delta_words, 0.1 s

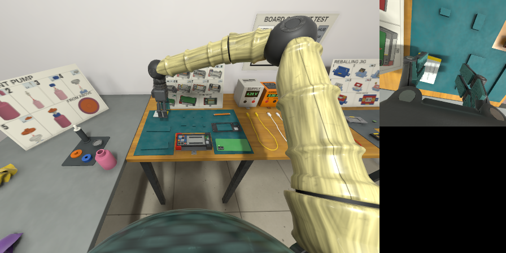R -148 439 601, 0 100 -2, -4 -2 -100, 74. Head -3 43. Camera 1321, 0 68 73, 100 0 0

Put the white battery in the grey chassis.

R left 25 down 4 away 28 tipaway 1 cw 1
